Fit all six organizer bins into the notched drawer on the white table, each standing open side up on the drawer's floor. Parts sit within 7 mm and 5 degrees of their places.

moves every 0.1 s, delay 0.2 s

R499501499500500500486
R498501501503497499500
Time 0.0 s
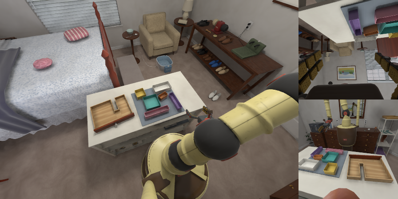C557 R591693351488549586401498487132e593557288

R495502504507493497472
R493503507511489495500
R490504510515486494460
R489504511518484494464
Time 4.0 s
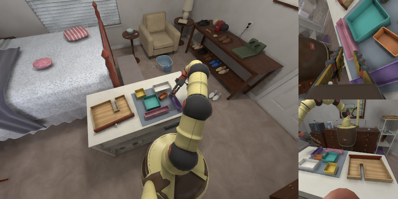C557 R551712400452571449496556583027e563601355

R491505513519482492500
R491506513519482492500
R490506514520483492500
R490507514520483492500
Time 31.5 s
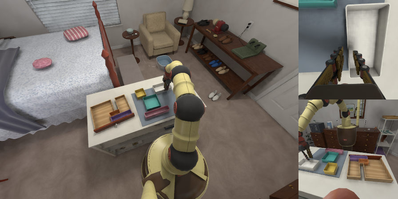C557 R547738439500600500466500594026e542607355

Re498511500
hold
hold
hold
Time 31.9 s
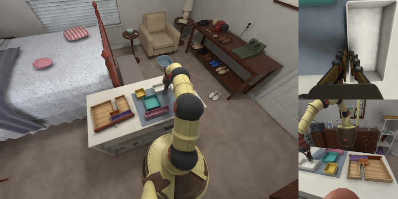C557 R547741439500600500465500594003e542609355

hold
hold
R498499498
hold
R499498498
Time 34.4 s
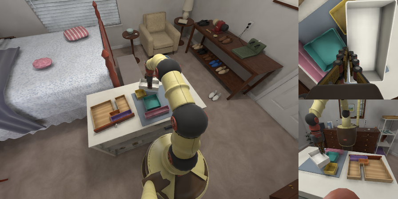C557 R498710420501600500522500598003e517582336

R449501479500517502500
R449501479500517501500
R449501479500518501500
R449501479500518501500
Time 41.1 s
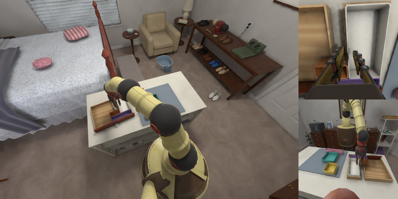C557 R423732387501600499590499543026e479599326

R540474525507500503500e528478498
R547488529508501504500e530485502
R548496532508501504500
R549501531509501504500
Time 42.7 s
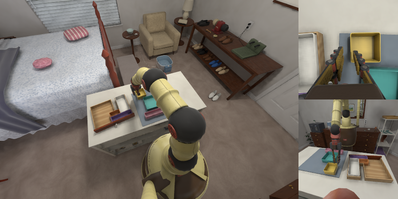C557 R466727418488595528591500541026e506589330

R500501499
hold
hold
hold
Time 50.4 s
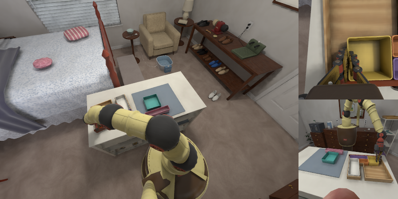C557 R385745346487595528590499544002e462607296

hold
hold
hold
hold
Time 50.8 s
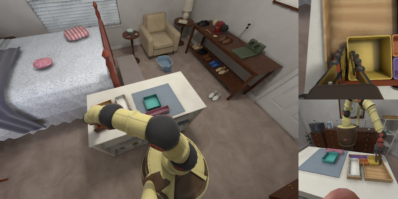C557 R385745346488595528590499544020e462606296

hold
hold
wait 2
R501488499
R501475500
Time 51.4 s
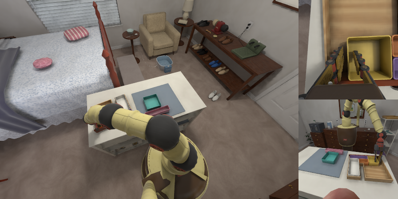C557 R385745346488595528590499544026e462606297

R503460501500501501500e513478495
R509453504500504500500
R519454511500509500500
R529463519500513499500
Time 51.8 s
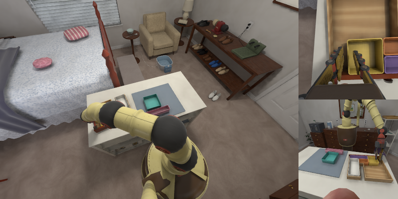C557 R387729347487595528591500542026e468596294

R537480525500517499500
R540491528500519499500
R542499527500519499500
R541500526500519500500
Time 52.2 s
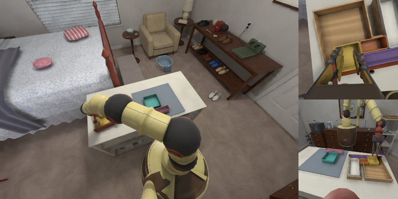C557 R400719357494595530598499520026e475587297

R542500526500519500500
R541499527500519500500
R541500527501519499500
R541501526501519499500
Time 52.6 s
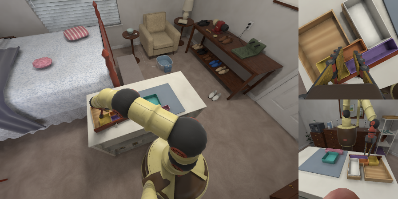C557 R417718368502595530600500493026e481586301

R541501526500519499500
R541500526500519500500
R541500527501519500500
R542500526501519499500
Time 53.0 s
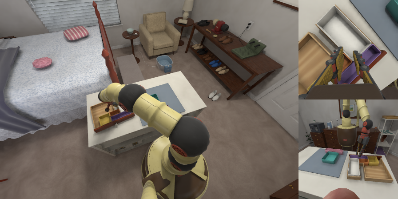C557 R434718379511595528594500465026e487585307

R541500526500519499500
R541500526500519500500
R541501526501518500500
R541500526501518500500
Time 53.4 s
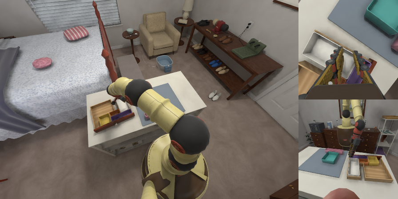C557 R451718390519595524580499440026e492586313

R540500526501519500500
R541500527501519499500
R542503526500518499500
R542505527500518500500
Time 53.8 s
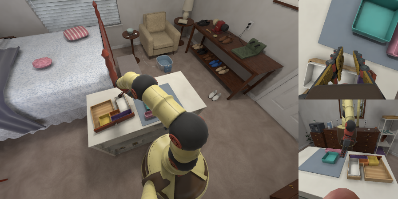C557 R468718401525595519561500420026e497588321

R543509526501518500500
R541513524501517500500
R531516517501512500500
R519516510501506499500
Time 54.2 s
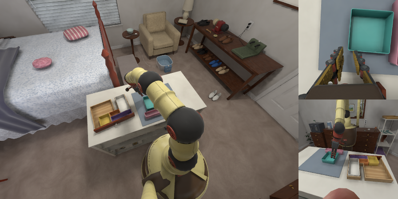C557 R486722412529595511538500407026e503593330

R508510503501502499500
hold
R501500499
hold
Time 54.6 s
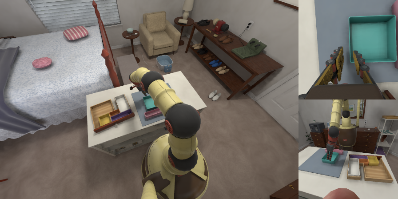C557 R491726414530595510532500405026e504596333

hold
hold
R500501499
R500501499
hold
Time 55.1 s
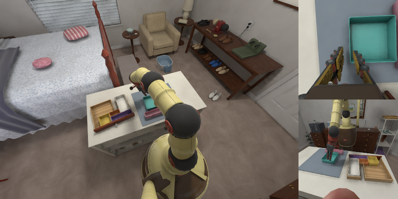C557 R490726415530595510532500405026e504596333

hold
R506511499
R512522499
R514530499
R512529501500500501474
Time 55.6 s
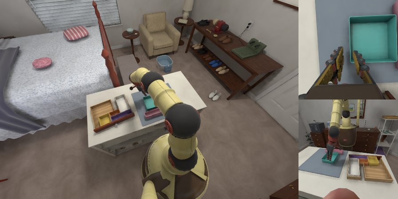C557 R492729415530595510532500405026e505599334

R510526501
R508520501501500500500
R504512500
hold
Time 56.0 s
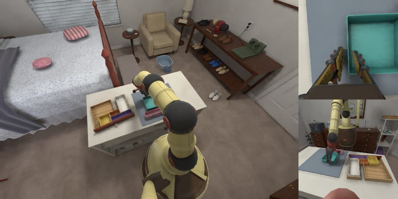C557 R496741415530595510532500405025e506605337

hold
hold
hold
R501488500
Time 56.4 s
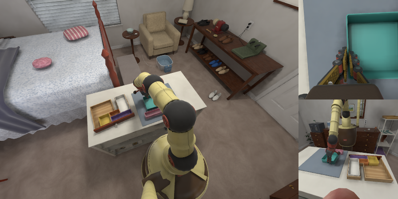C557 R497743415530595510532500405003e506606338

R501475500
R501459500
R499450497
R491447496499496499500
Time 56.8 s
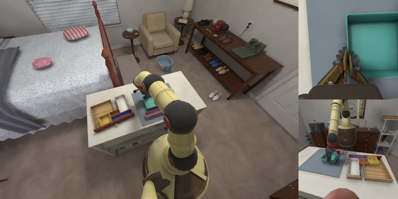C557 R497736415530595511532501405003e507599334

R481453492499492499500
R468468487499488499500
R457483483499484499500
R453495481499482499500
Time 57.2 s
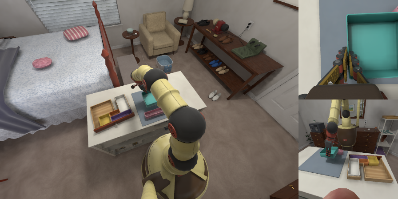C557 R491715413529595514540501408003e506586327

R452498481499481500500
R453499480499481500500
R453499480500481501500
R453499481500481501500
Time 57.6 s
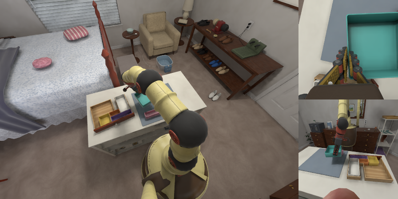C557 R471713406525595520563500422003e498584321

R453499481499482500500
R454500481499482500500
R454501481500481500500
R454501480500481500500
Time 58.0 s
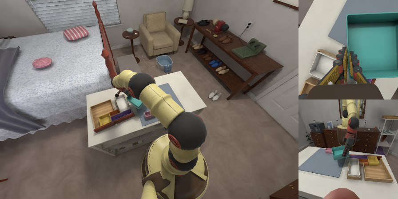C557 R450713398519595526582500442003e490584316

R453500480500481500500
R453500481500481500500
R454500481500481500500
R454501480499482501500
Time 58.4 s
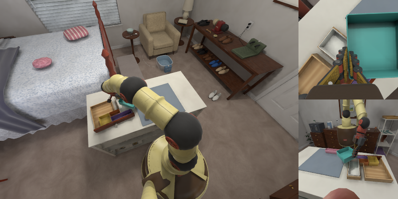C557 R430713391511595530595500468003e483585312

R454501480500482501500
R454501481500481500500
R454501481500481500500
R455501481500481500500
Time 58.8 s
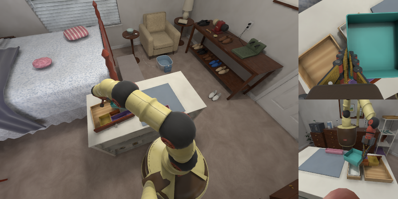C557 R410714383502595532600500495003e475588309

R454501481500482500500
R454502481500482500500
R455504481500482501500
R462514483501484501500
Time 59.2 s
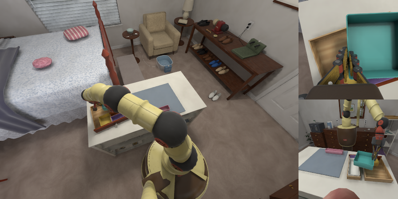C557 R389715375494595531598499522003e466592307

R470523487501487501500
R483527492500492500500
R494523497
R501513499
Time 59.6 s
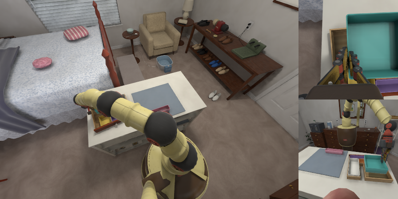C557 R374722369487595529590499543003e459601306

R503504500501500501500
hold
hold
hold
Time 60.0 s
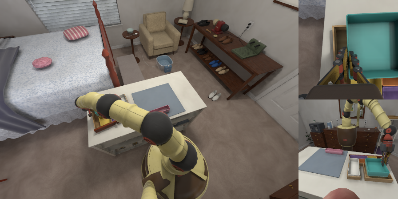C557 R373727369486595528590500544003e459603306

hold
R503503500501500498500
R504506500501501498500
R503509500
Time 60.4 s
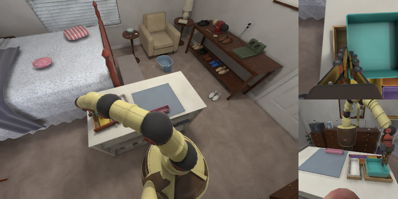C557 R373727369486595528590500544003e458604307

R501509500
R503509498
R503507496
R503507496
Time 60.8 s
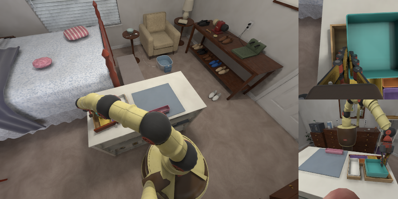C557 R373731369488595529590498543003e457606307

R502510497500500499500
R502516499
R503520501
R503518502
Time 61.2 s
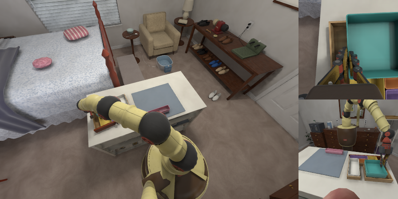C557 R374735368489595529590498543003e456610307

R503513501
R502508501
R502506500
hold
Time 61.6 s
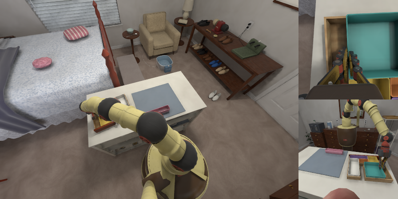C557 R374743369489595528590498543003e455614308

hold
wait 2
R502500499500500501520
hold
hold
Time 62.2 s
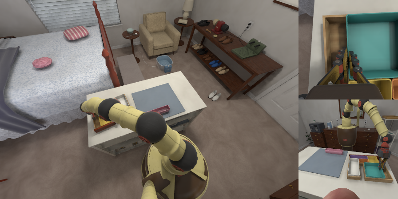C557 R374744369489595529590498543003e455614308

hold
hold
hold
R501500500
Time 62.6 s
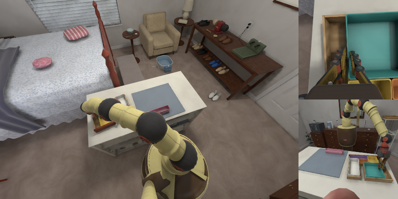C557 R374744369488595528590498543018e455614308

hold
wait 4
R502499499
hold
hold
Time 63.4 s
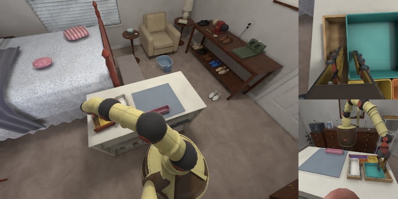C557 R374744369488595529590498543026e455614308

hold
R502488499
R502475499
R503459500500501500500
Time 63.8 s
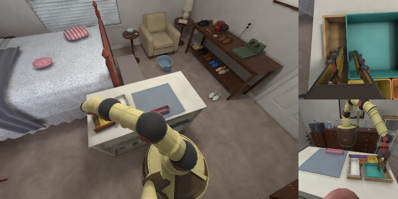C557 R375743369488595529590498543026e456613308

R509453499500503500500
R521454501499507500500
R536464501497512500500
R547479502496516501500
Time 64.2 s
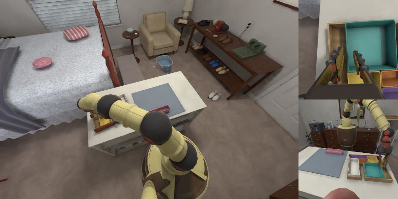C557 R377726369488595529591499541026e461598306

R552491502496518501500
R555499502496518501500
R554500502496518501500
R555501502496519501500
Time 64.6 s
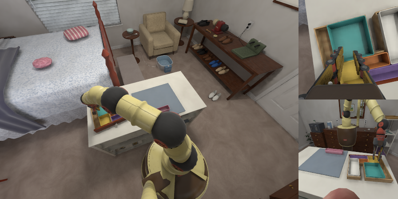C557 R396718370493596527598502519026e472587306

R555500502496519501500
R555500502496519501500
R555501502496519501500
R555501502496519501500
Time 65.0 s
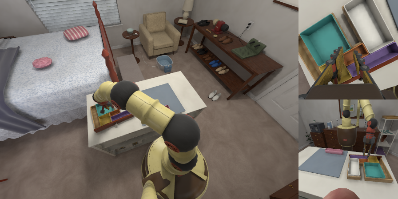C557 R418718370496597523599506491026e483580306

R554501502496518501500e524492504
R554500502496518501500e525492504
R555501502496519501500e523492503
R554500503496519501500e524492504
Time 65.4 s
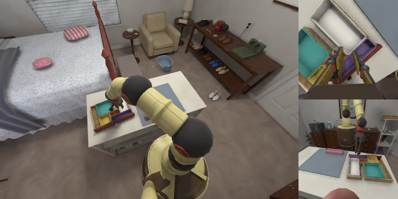C557 R438717371499598519594507468026e491576307

R554501502496518501500
R554501502496518501500
R554500502496518500500
R554500502496518500500
